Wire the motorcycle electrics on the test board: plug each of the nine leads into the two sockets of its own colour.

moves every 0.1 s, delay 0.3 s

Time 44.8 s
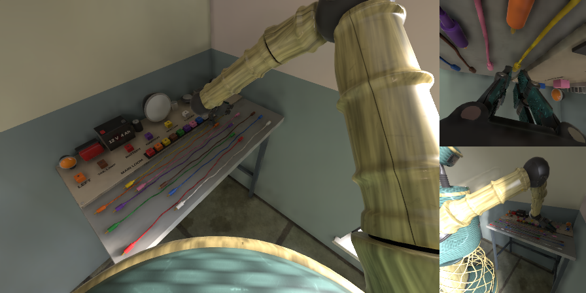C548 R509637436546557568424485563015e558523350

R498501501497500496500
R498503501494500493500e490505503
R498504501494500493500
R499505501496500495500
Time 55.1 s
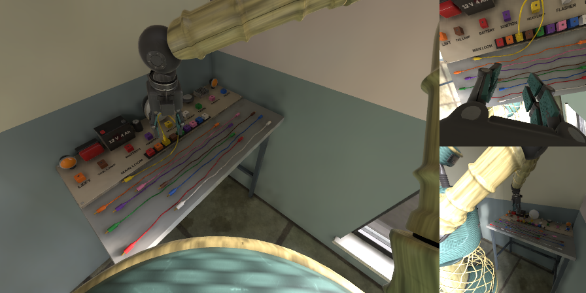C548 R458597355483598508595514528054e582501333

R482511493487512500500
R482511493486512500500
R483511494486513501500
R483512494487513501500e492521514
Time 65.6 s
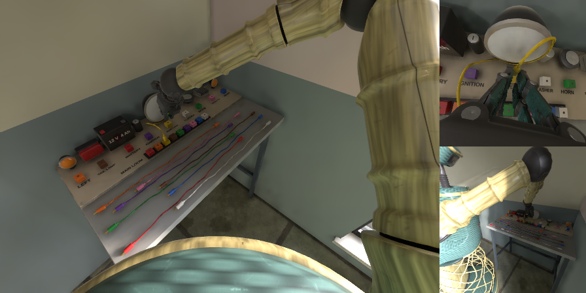C548 R444621406464582545579501562011e565517346

R500521500
R500521500501500500500e496512507
R500518500e498512507
R500513500e497508504
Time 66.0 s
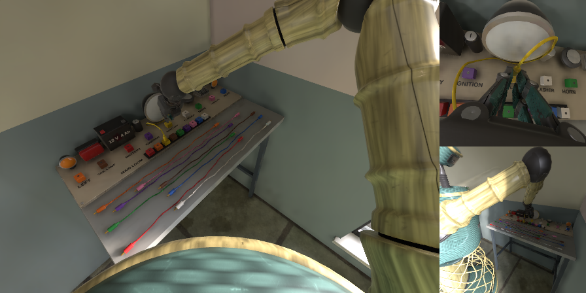C548 R444625406464581546579500561011e564518347

R500511499499500499500e497506503
R500510499
R500510500499500499500
R500510500
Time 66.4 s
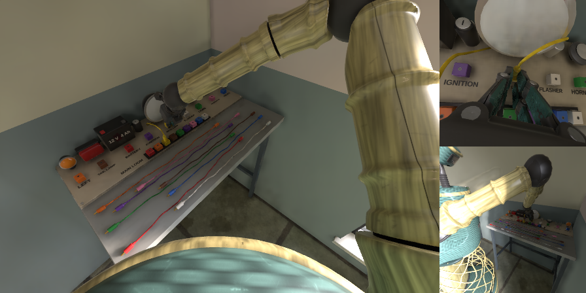C548 R444632407464581547579500561011e562522349

R500508500498500498500
hold
hold
R500509500
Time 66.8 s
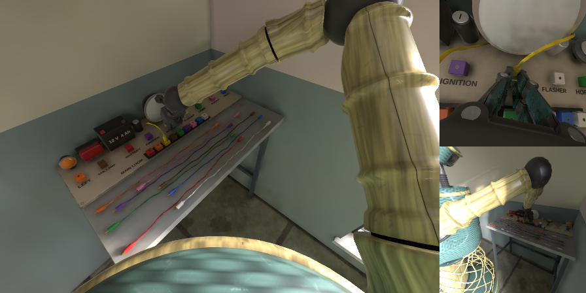C548 R444635407464581547579499561011e562524351

R500510500
hold
hold
R500504500498500499500
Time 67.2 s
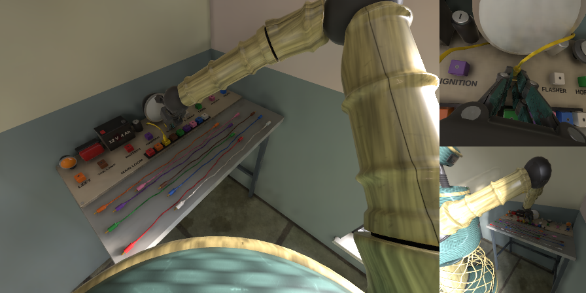C548 R444635407465581547579499561011e561524351

R500500500499500500500
R500499500
hold
hold
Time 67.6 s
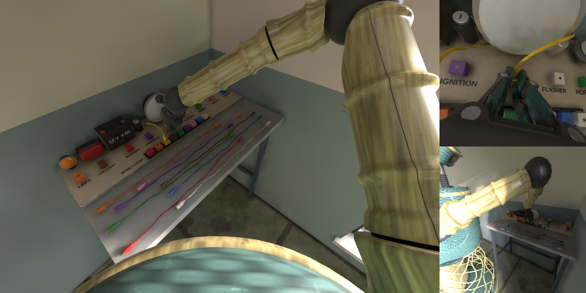C548 R445635407464581547579500561011e562524350

R500499500500500500512
hold
hold
hold
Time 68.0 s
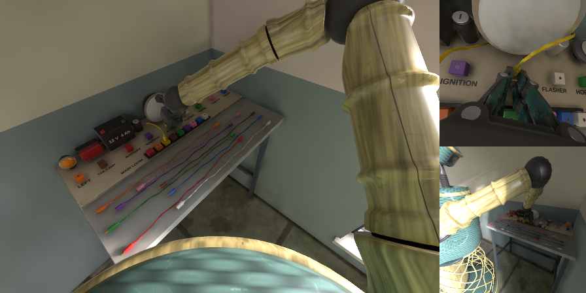C548 R445635406464581546579500561011e562523350

R502496497
R505489493
R509478488499501500500e512485491
R513468482496503500500e517478486
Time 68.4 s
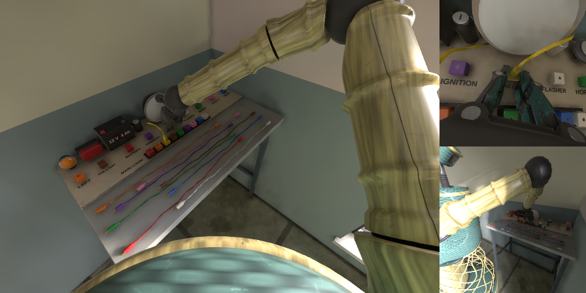C548 R445635407464581546579500561023e562523350

R515461477492506499500e520474483
R516459473489508499500e522476483
R515462467488508499500e522479483
R514470461488508499500e520482484
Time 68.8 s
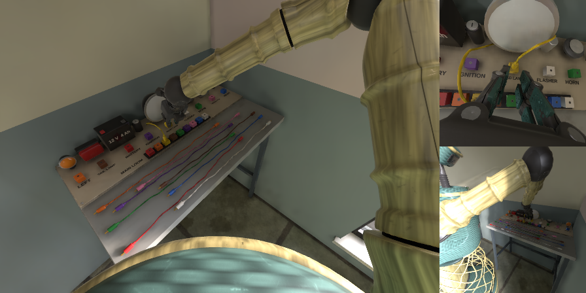C548 R449623400466583544581502558023e567516346

R513478454488507500500e518483484
R512483449489507500500e516484484
R510487448490507499500e513487487
R506490451489506499500
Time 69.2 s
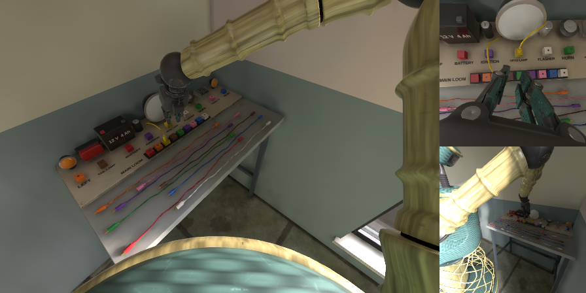C548 R455609385471590534587511547023e576507338

R498495458487507499531
R488501466485509500500e490503505
R480505472484510500500e484511512
R476508476483510500500e481515516
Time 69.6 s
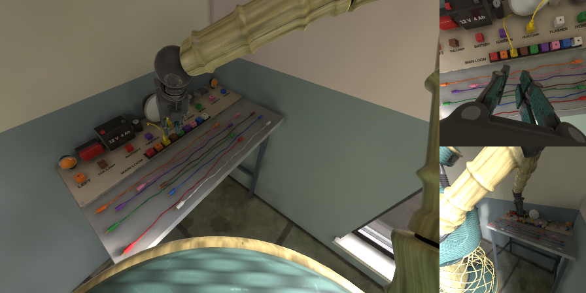C548 R459603363474594522592517536023e582500332

R475509477483511500500e480517517
R475509477484511500500e481518517
R474509477483510501500e481520517
R474509478483510501500e482520516
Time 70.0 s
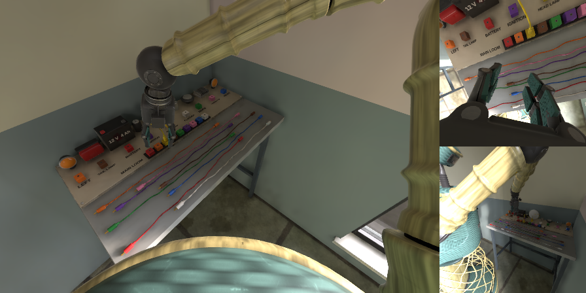C548 R452605352475597506595523520054e576503335

R475510478484510501500e483522516
R475509478484510501500e484523515
R475509478483511501500e485524515
R476509479483511501500e485525514
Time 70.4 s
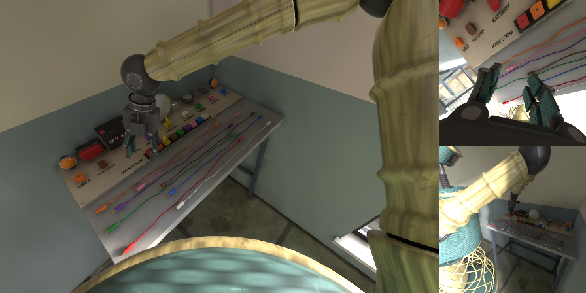C548 R440609342474595485597526498054e567511342

R476510480484510501500e487527514
R476509480484510501500e488528514
R477509480484511501500e489528513
R478509481484511501500e491530513
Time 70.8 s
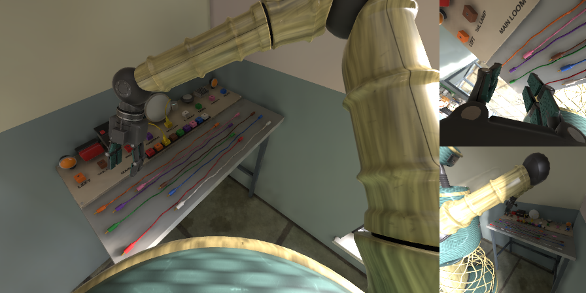C548 R428613332469588464594523473054e560520348

R479511482484511501500
R480513482484511502500
R480517483484511502500
R481523484485511502500
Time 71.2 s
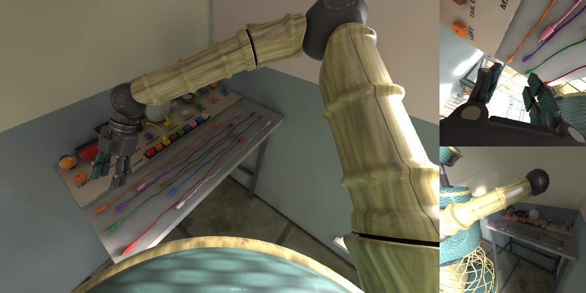C548 R418617324461577450588515454054e555532354

R484525486487510502500e497543511
R488522488489507502500e499539509
R493515492493505501500e499525505
R496507497e498508501
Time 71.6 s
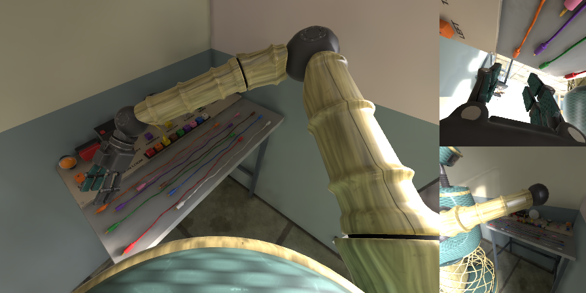C548 R409626316450563441578504438054e551547359

R499501499
hold
hold
R499505501500500501470
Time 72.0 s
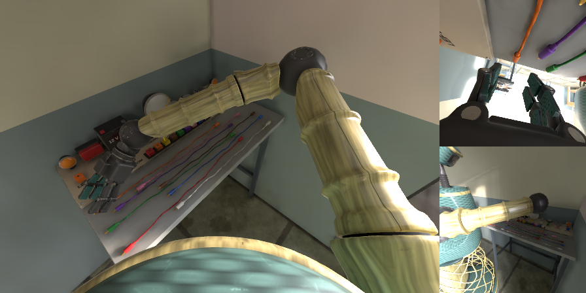C548 R406631314446557439574499433054e550558362

R497510501
R497513501
R498513501
R499512500
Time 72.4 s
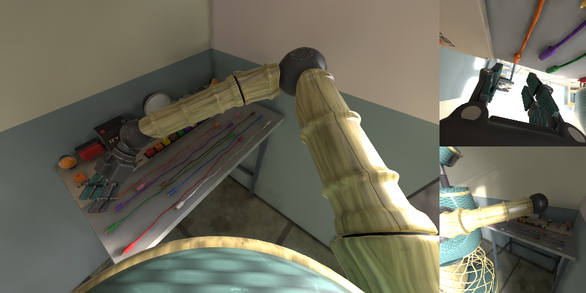C548 R406632314445557439574500433040e550559362

R500509500
R500506500
R500503500
hold
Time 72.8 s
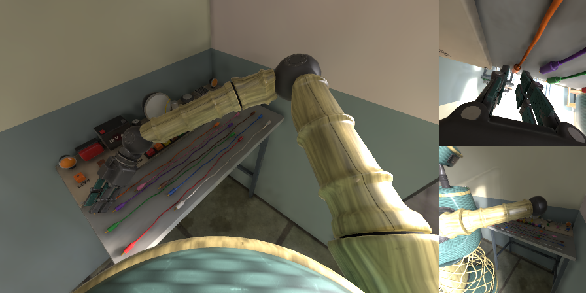C548 R405637314445557439574500433024e549562362

R500502500500501500476
hold
hold
hold
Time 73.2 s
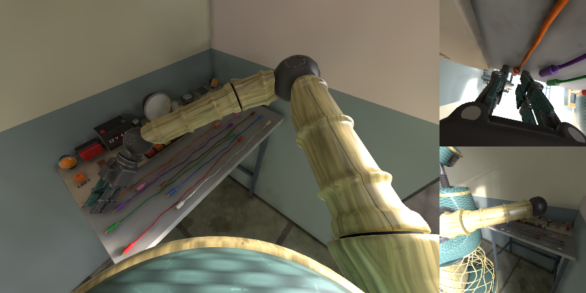C548 R405638314445557439574500433024e549563362

hold
hold
hold
hold
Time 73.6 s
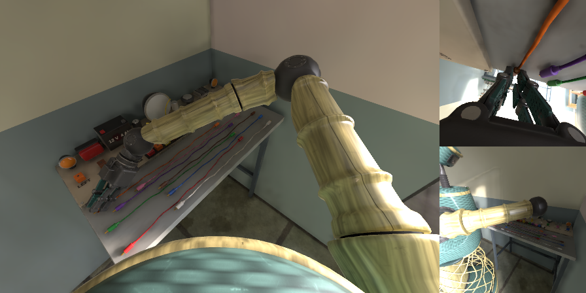C548 R405638315444557439574500432011e549563362

R500494499502497498500
R500486500505495498500e493481497
R498476501508493497500e489469494
R498469503510490496500
R499465506512488496500
R499464508513487496500e486456486
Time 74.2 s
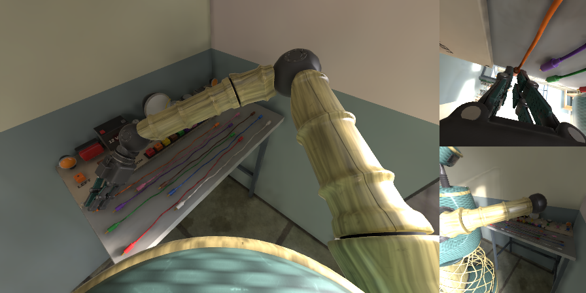C548 R405635315448561440577502436011e548559362

R500463507514487497500e485458484
R501464508514487497500e487459483
R502466509514487497500e489462483
R504471511515487497500e491466483
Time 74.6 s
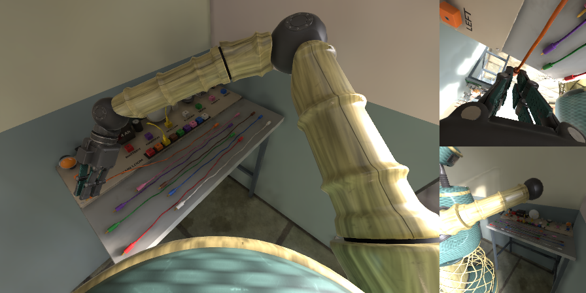C548 R405621317461573443586507450011e541541357

R508480516515487498500
R513489521514487499500
R516494525514488499500
R518497527515488499500e507484492
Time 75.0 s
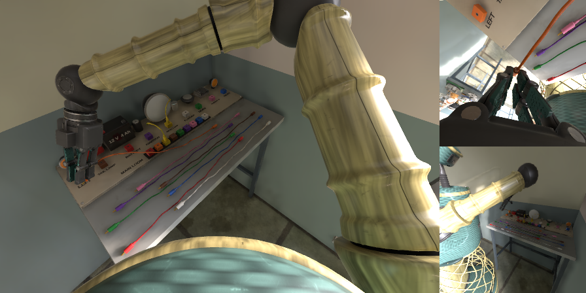C548 R406607321475585455595512470011e536524349

R519498526515487500500
R520500526515487500500
R520499526515488500500
R520499525515488501500e515487494
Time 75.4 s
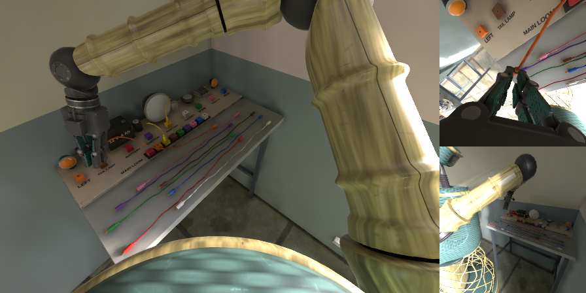C548 R414603333484595473599515494011e538516345

R520500526515487502500e518490496
R521500526514487502500e519490495
R521500526514488502500e520490494
R521500525515488502500e522491494
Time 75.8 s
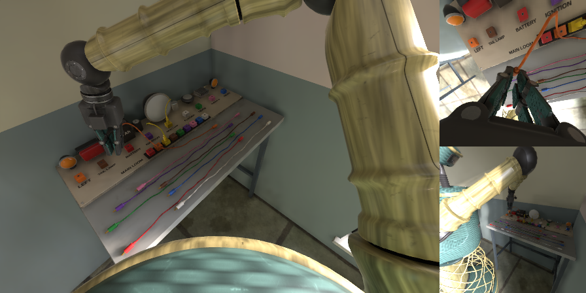C548 R423603344486599492597515517011e544510342

R520500525514487503500
R521501526514487504500
R522502526514488504500
R520502524514488504500e528498497
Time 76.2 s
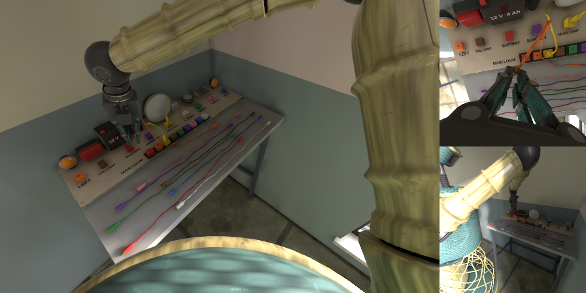C548 R432603356483598511592512538011e553506340

R516508521513488505500
R511518518513488505500
R504527513512488505500e506507504
R498532507511489505500e501513509
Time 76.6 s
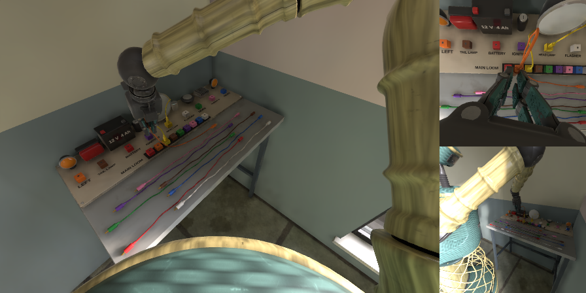C548 R441604367473593527582508557011e565504338

R496530504509491504500
R497523502506494503500
R498511500503497502500
hold
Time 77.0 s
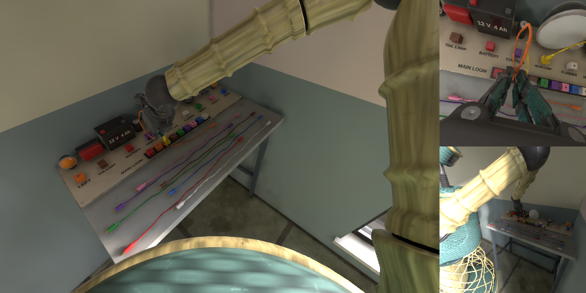C548 R442616372461585536570502571011e569508340

R500500500
hold
hold
hold
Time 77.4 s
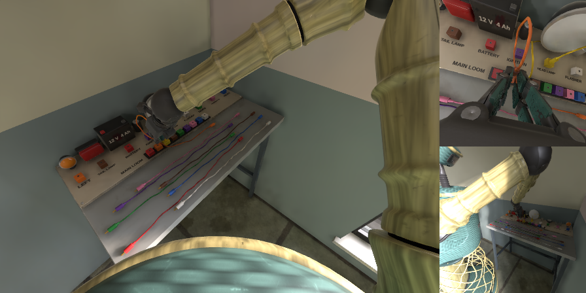C548 R442621372458582538567500574011e569511342

R500508500501500500500
R500517500502500500500
R499522500
R499521500501500501500
R500517499
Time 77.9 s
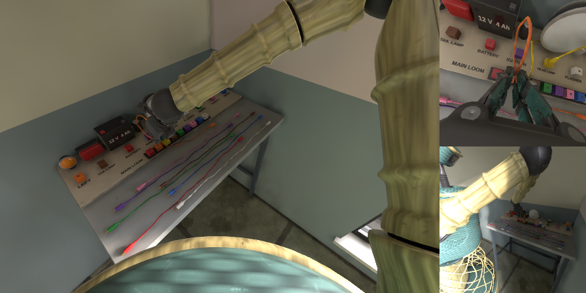C548 R442622372458582538567500574011e568512343

R500513500500500500500
R500511500499500499500
R500511500499500498500
R500511500499500498500
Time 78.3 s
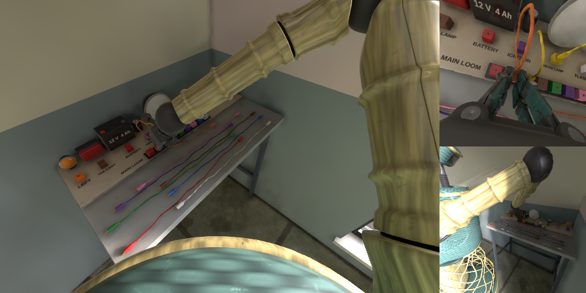C548 R442631372457581540567499574011e567518347

R500510500
R500510500498500498500
hold
hold
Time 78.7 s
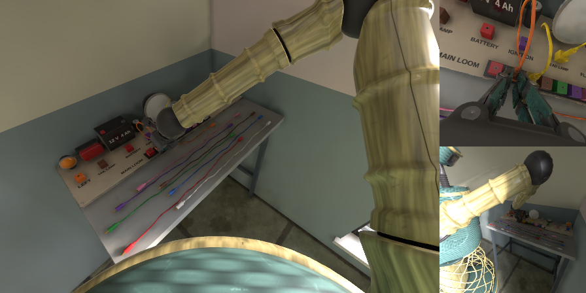C548 R441634372457581540567499574011e566520348

R500505500499500499500
R500500500500500499500
R500499500500500499500
hold
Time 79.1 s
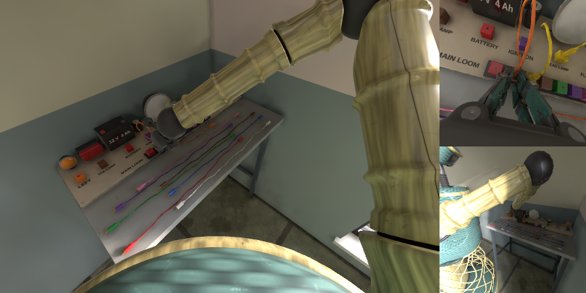C548 R441634372457581540567499574011e566521349

hold
R500499500500500500512
hold
hold
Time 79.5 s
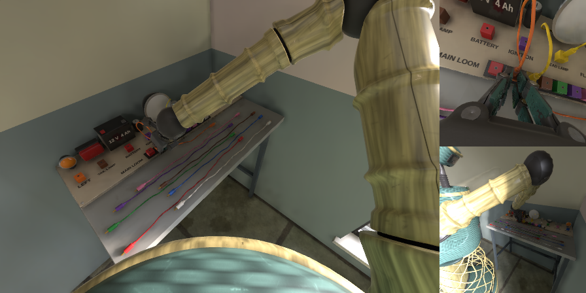C548 R442634372457581540567499574011e566520348

hold
R502496498
R506490495
R511480490499499500500e516485490
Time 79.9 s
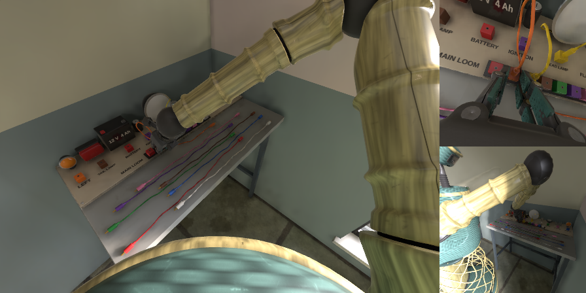C548 R441634372457581540567499574023e566520348

R516470486497497499500e520474482
R520463485496495496500e520464474
R521460484494492493500e522465472
R520466489493489491531e524480480
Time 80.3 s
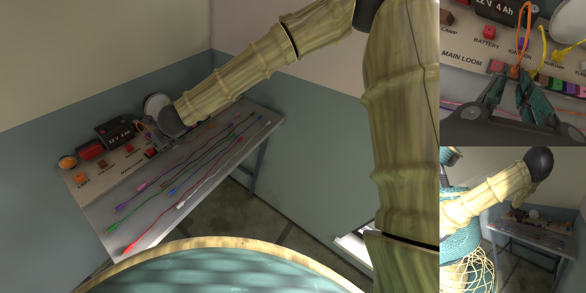C548 R444629370457581539567499575023e569516345

R519476499493488490500e523498493
R517487508493487489500e518513505
R514496514493487488500e511522513
R512501516493487487500
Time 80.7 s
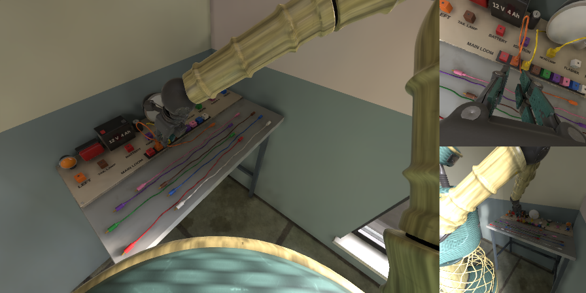C548 R453613364461588528558499582024e580503335

R511502518494487487500
R511502519495487487500
R512503519496487487500
R511503519497487487500e485510509
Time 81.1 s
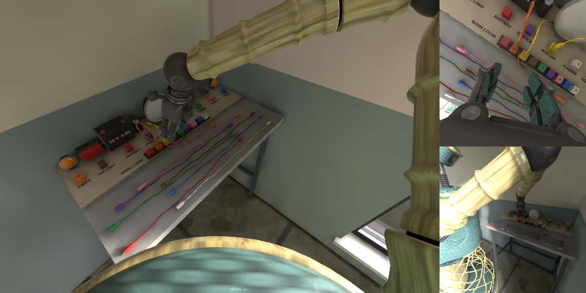C548 R460610369473596512541500591054e585511339

R511503518497487487500e482508508
R511502518498487486500e479504507
R510502518499488486500e477501505
R509503518500488486500e476500504
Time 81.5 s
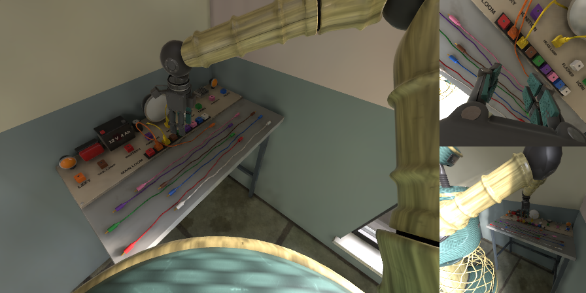C548 R465611376488599503524500597054e580516343

R509503518501487486500e476499503
R509502518502487486500e476498502
R509503517502487486500
R509503516502487487500
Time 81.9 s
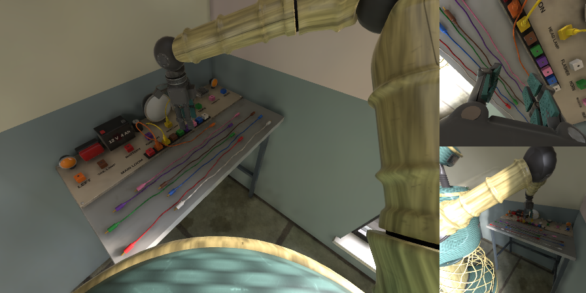C548 R470612385511599499502501600054e571517346

R509503517503487487500
R509504516504487487500
R508503516505487487500
R508503516506487487500e481496497
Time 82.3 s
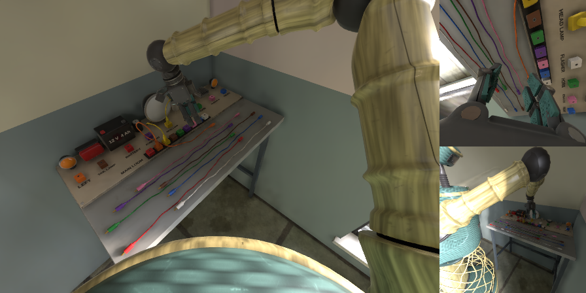C548 R475614392530595505482501598054e561517346

R509503515506487487500e483497497
R509504514507487488500e484495497
R508504514507487488500e484494496
R508506514507487489500e485495496
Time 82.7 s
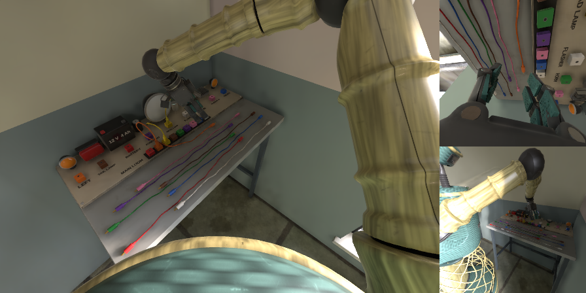C548 R478615399544588516465501594054e552515346

R509509514508487489500e487496496
R511514514509487490500e487499498
R512521516509487490500e488504501
R511523514507489492500
